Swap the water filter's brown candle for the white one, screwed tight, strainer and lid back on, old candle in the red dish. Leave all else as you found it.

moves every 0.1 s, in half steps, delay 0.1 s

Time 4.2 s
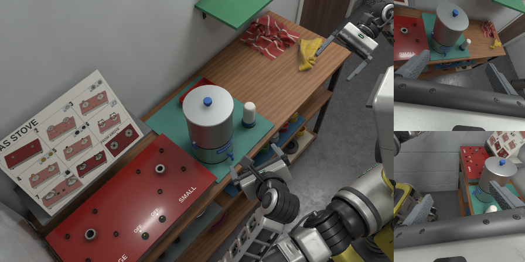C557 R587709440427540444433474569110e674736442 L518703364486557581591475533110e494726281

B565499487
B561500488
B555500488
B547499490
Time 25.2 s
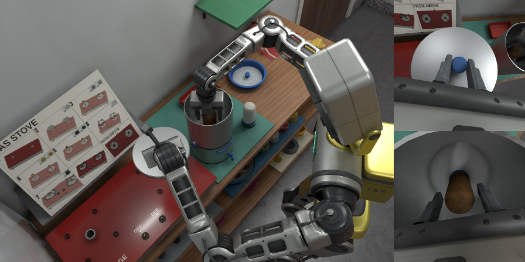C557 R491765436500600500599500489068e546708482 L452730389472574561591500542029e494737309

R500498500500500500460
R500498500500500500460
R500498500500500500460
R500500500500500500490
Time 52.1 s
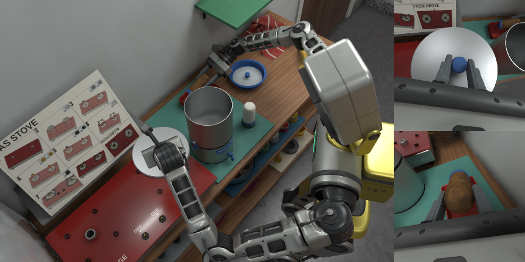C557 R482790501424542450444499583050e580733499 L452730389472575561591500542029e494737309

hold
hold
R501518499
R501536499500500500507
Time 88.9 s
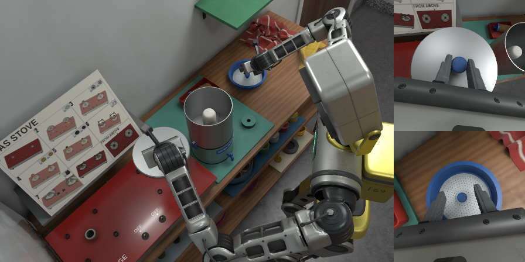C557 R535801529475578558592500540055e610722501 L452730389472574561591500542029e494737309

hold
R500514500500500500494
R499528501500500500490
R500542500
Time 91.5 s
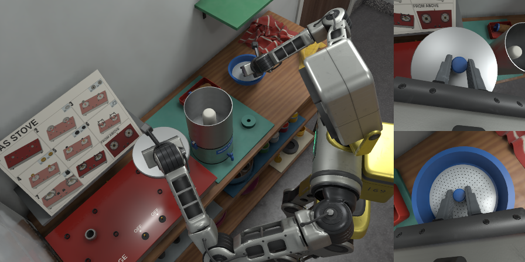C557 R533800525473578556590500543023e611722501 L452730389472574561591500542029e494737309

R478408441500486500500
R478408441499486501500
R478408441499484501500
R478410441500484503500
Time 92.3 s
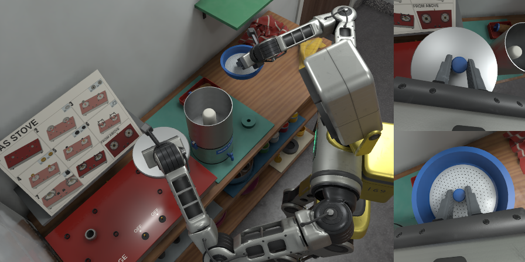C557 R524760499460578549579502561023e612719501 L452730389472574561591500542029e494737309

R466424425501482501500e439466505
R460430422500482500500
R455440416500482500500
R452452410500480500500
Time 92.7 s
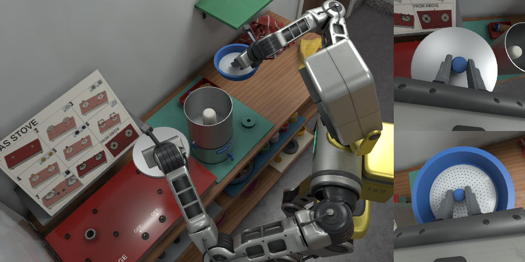C557 R517744483454577544570502571023e600713502 L452730389472574561591500542029e494737309

R447466407500478500500
R443478406500478500500e406458475
R440490403499480499500e405460468
R439498404500480500500e407468461
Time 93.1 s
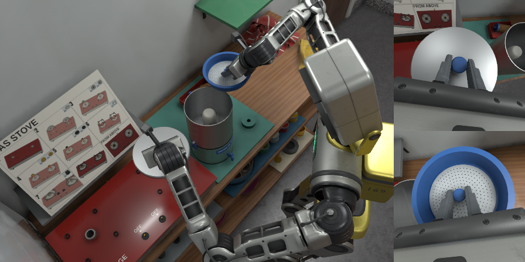C557 R506736464448577536559501581023e580704499 L452730389472574561591500542029e494737309

R439504404500480500500e411474457
R442504411501480499500
R455502428500484500500
R469500449500488500500
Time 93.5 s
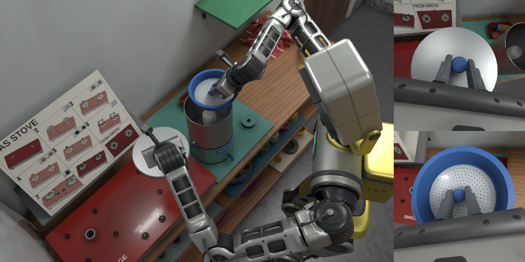C557 R494736443445578529547500589023e561697489 L452730389472574561591500542029e494737309

R485500475
R496500493
hold
hold
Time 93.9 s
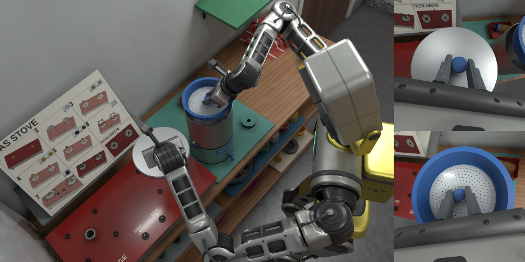C557 R489737437443578526542500591023e555697485 L452730389472574561591500542029e494737309

R500500500
R500502500
R499516499
R497530500
R497538500
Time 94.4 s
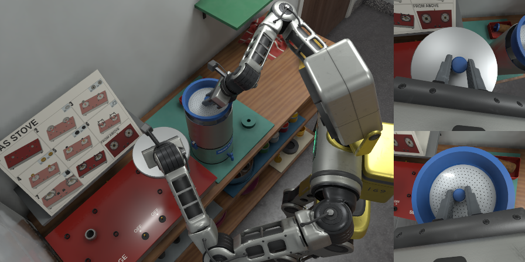C557 R489739436443578526542500591023e555697485 L452730389472574561591500542029e494737309

R500538500
R503538500
R501530501
R500518500
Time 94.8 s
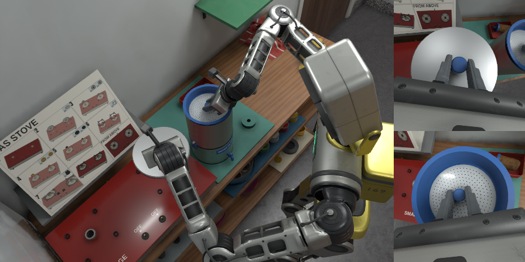C557 R489747436443578526542500591023e554701486 L452730389472574561591500542029e494737309

R500506500
hold
hold
R500502500500500500523
hold
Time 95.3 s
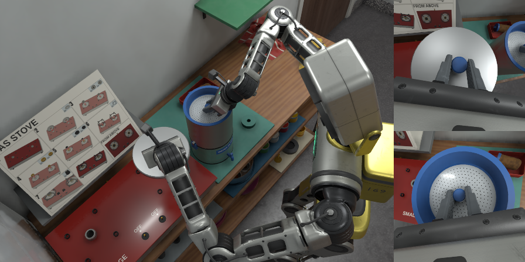C557 R489748437443578526542500591023e554702486 L452730389472574561591500542029e494737309

hold
hold
R500488500
R500470500
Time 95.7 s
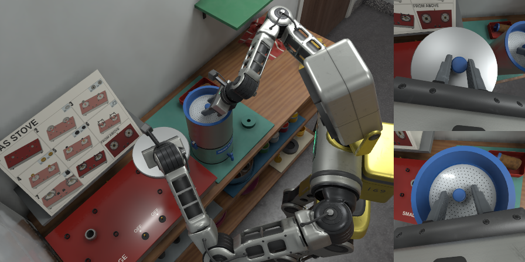C557 R489748437443578526542500591046e553703486 L452730389472574561591500542029e494737309

R505446506500500500504
R512426516e529466511
R527428538501500501514e549474523 L507500507
R544450560500500503500e575492540 L519500523
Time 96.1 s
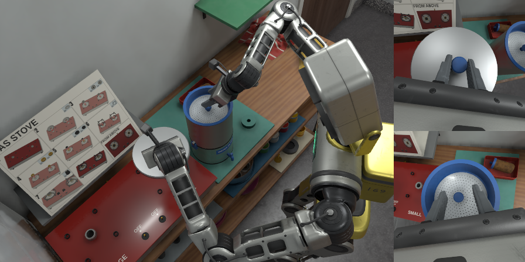C557 R491736439443578526542500591062e556698487 L452730389472574561591500542029e494737309

R556472579500500503514 L534502545
R559480584503500503500 L547502563
R559482584503500503514 L558504574
R561482583 L561504577
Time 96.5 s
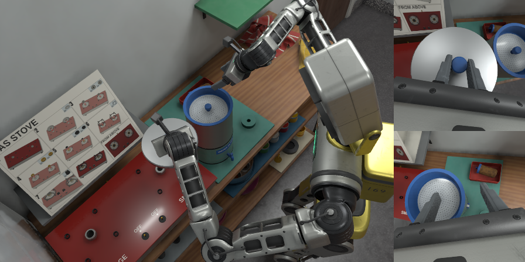C557 R502730455441576527541500591090e575700496 L460730399472575561591500542029e494737314

R559482581501502501513 L562504579
R558484580501502501500 L562504579
R550488568501500501506 L562504579
R538490552501500501500 L562504579e509498568
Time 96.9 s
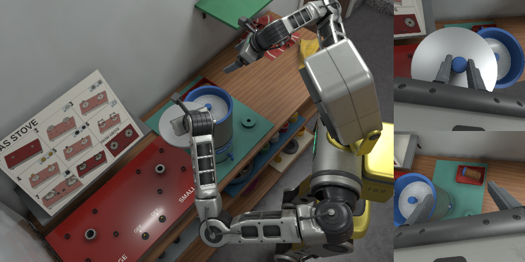C557 R515726472440575528542500591110e597708501 L473732416472575560591500542029e493736326

R521494532 L561504577e513498573
L559504576
L551504564
L538502547
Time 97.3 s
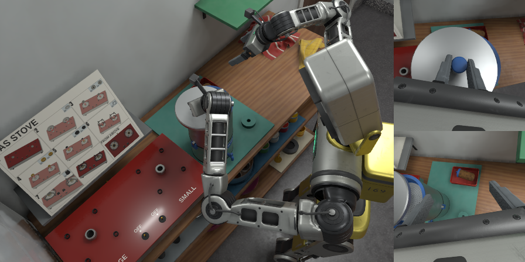C557 R519725478439575528542500591110e606712501 L486733433472575560591500542029e496735340

L523500528
L508500512
R500500500
hold
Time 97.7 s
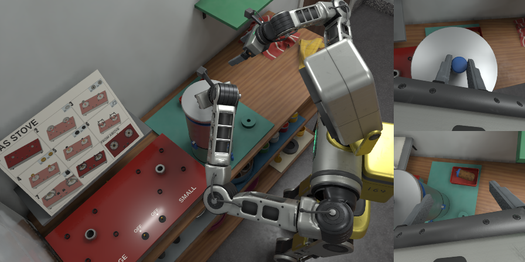C557 R519725478440575528542500591110e606712501 L490733438472574561591500542029e497734346

hold
L501512501
L501524501
L500526500
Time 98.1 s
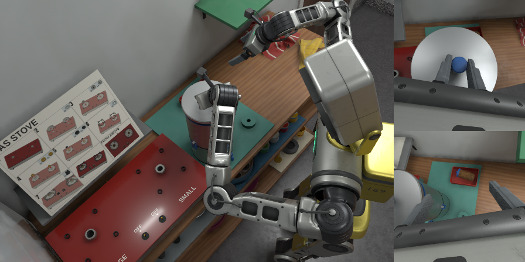C557 R519725478440575528542500591110e606712501 L490735438472574561591500542029e497735346

L499522499
L500520500
L500518500
hold
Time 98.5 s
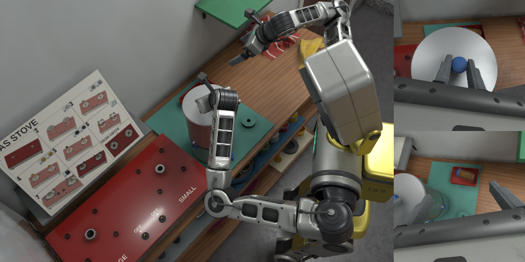C557 R519725478440575528542500591110e606712501 L490739438472574561591500542029e498738345

hold
L500504500500500500526
hold
L500502500
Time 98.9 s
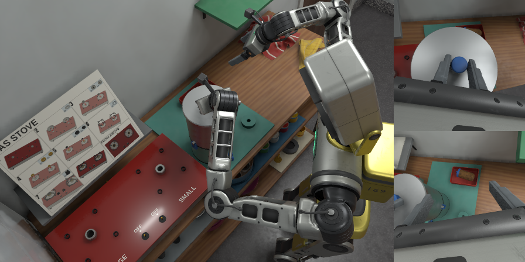C557 R519725478440575528542500591110e606712501 L490740438472574561591500542049e498739344

hold
L500496500500500500510
L500482500
L500464497500500500520
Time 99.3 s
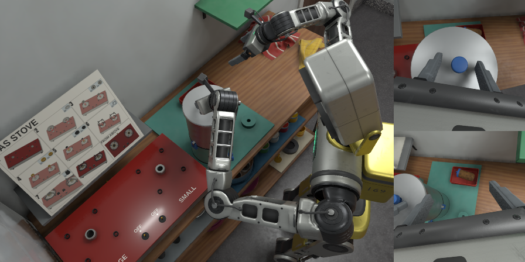C557 R519725478440575528542500591110e606712501 L490740438472574561591500542065e498739344

L503446483
L508436465500500500511
L512446440
L514462421500500500510
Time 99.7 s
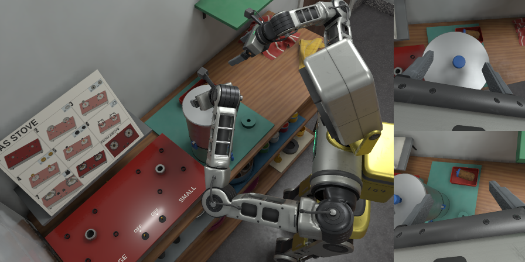C557 R519725478440575528542500591110e606712501 L491728433472574561591500542096e496733344

L515474413
L516478417499500499504e484486436
L512484437e485474437
L509488456e489470447
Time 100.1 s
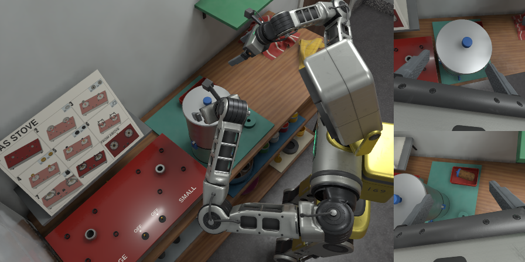C557 R519725478440575528542500591110e606712501 L494722415472574561591500542110e493731333

L505496479
hold
hold
L500500500
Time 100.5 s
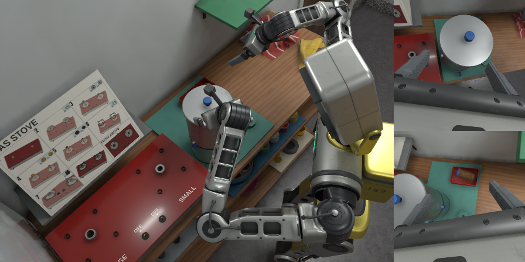C557 R519725478440575528542500591110e606712501 L495722411472575561591500542110e492727326

hold
hold
hold
hold
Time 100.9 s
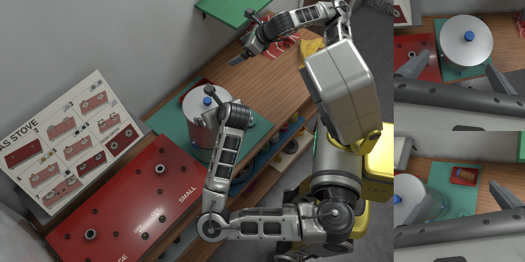C557 R519725478440575528542500591110e606712501 L495721411472575561591500542110e492727326

hold
hold
hold
hold
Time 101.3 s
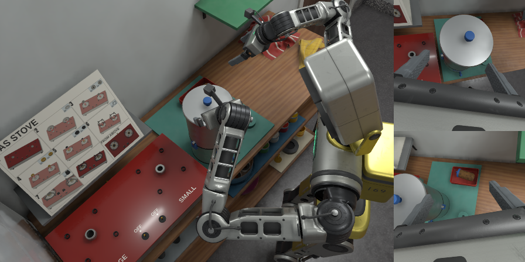C557 R519725478440575528542500591110e606712501 L495721411472575561591500542110e492727326

done
